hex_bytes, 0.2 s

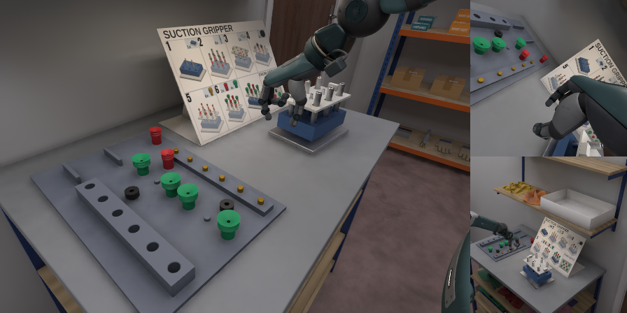R 107 235 529, 7 99 8, -86 2 51, 25, tips 15 18 124, 16 73 125, 6 43 73. Base. Camera 365, 3 54 84, 100 -5 0

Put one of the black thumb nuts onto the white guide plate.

A2582B8897E386176CB1080080080080080080080080080D800800800
